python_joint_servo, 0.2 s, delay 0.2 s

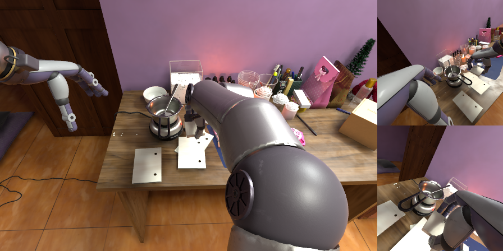R joints -17 52 71 -5 23 -14, 689 -41 143, 4 14 -99, 86 49 10, 56, tips 16 14 137, 26 88 138, 6 85 138, -11 28 71. L joints -14 13 108 -29 27 38, 535 191 297, 1 -28 -96, -100 -4 0, 106, tips 17 12 136, 28 -115 137, 5 -116 138, -18 -116 134. Camera 215 -134 634, 68 16 -71, 25 -97 2
right.servo_j([-0.290, 0.902, 1.245, -0.084, 0.393, -0.240])
right.gripper.move(0.056)
right.move_thumb(0.016, 0.014, 0.137)
right.move_index(0.026, 0.088, 0.138)
right.move_middle(0.006, 0.085, 0.138)
right.move_ring(-0.011, 0.028, 0.071)
left.servo_j([-0.249, 0.219, 1.877, -0.514, 0.471, 0.662])
left.gripper.move(0.106)
left.move_thumb(0.017, 0.012, 0.136)
left.move_index(0.028, -0.115, 0.137)
left.move_middle(0.005, -0.116, 0.138)
left.move_ring(-0.018, -0.116, 0.134)

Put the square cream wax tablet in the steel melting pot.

right.servo_j([-0.348, 0.869, 1.181, 0.011, 0.353, -0.510])
right.gripper.move(0.041)
right.move_thumb(0.017, 0.026, 0.136)
right.move_index(0.025, 0.081, 0.138)
right.move_middle(0.005, 0.079, 0.137)
right.move_ring(-0.011, 0.027, 0.072)
left.servo_j([-0.034, 0.481, 1.481, 0.156, 0.484, 0.064])
